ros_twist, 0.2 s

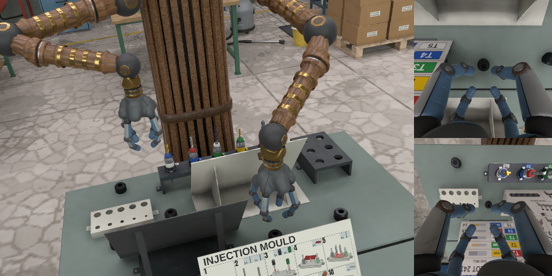R 450 -281 1127, 0 1 -100, 70 71 1, 58, tips 0 -39 179, 39 0 179, 0 39 179, -39 0 179. L 763 81 957, -1 0 -100, -71 71 1, 58, tips 0 39 179, 39 0 179, 0 -39 179, -39 0 178. Base. Camera 1718 -282 1884, -84 15 -53, 23 97 -10

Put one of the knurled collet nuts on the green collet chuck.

right_twist: {linear: {x: 0.000, y: -0.002, z: -0.001}, angular: {x: 0.00, y: 0.00, z: 0.00}}
right_gripper: {position: 0.057}
right_thumb: {thumb_x: 0.000, thumb_y: 0.000, thumb_z: 0.000}
right_index: {index_x: 0.000, index_y: 0.000, index_z: 0.000}
right_middle: {middle_x: 0.000, middle_y: 0.000, middle_z: 0.000}
right_ring: {ring_x: 0.000, ring_y: 0.000, ring_z: 0.000}
left_twist: {linear: {x: 0.003, y: 0.000, z: -0.162}, angular: {x: 0.00, y: 0.00, z: 0.00}}
left_gripper: {position: 0.057}
left_thumb: {thumb_x: 0.000, thumb_y: 0.000, thumb_z: 0.000}
left_index: {index_x: 0.000, index_y: 0.000, index_z: 0.000}
left_middle: {middle_x: 0.000, middle_y: 0.000, middle_z: 0.000}
left_ring: {ring_x: 0.000, ring_y: 0.000, ring_z: 0.000}
cmd_vel: {linear: {x: 0.000, y: 0.000}, angular: {z: 0.00}}
